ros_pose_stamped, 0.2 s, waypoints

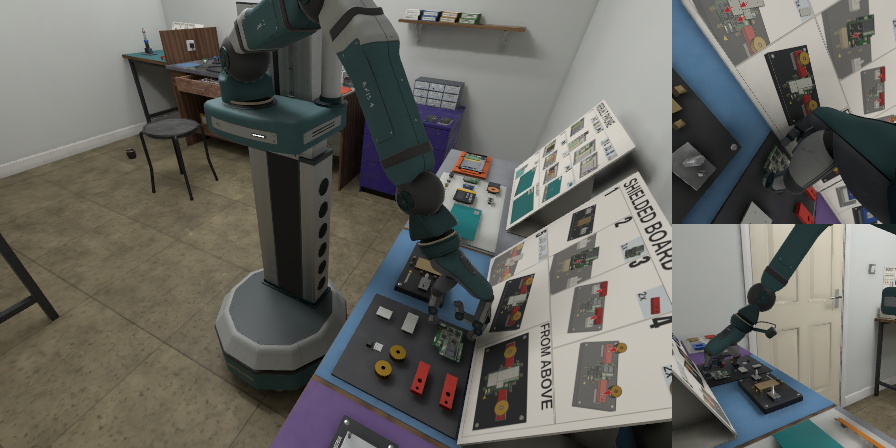R 298 637 26, 31 1 -95, -3 100 0, 32, tips 15 14 124, 15 79 125, 6 43 74. Base. Camera 712 617 483, -72 -38 -58, -49 87 4
pose: {position: {x: 0.2982, y: 0.6368, z: 0.0262}, orientation: {x: -0.016, y: 0.988, z: 0.001, w: 0.155}}
gripper: {position: 0.0322}
thumb: {thumb_x: 0.0149, thumb_y: 0.0139, thumb_z: 0.1245}
index: {index_x: 0.0151, index_y: 0.0788, index_z: 0.1254}
middle: {middle_x: 0.0062, middle_y: 0.0435, middle_z: 0.0739}
base: {forward: 0.0000, left: 0.0000, turn_left: 0.000}

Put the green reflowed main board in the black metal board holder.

pose: {position: {x: 0.2983, y: 0.6370, z: 0.0219}, orientation: {x: -0.015, y: 0.988, z: 0.001, w: 0.155}}
gripper: {position: 0.0319}
thumb: {thumb_x: 0.0150, thumb_y: 0.0141, thumb_z: 0.1245}
index: {index_x: 0.0151, index_y: 0.0790, index_z: 0.1254}
middle: {middle_x: 0.0062, middle_y: 0.0435, middle_z: 0.0738}
base: {forward: -0.0001, left: 0.0000, turn_left: 0.000}
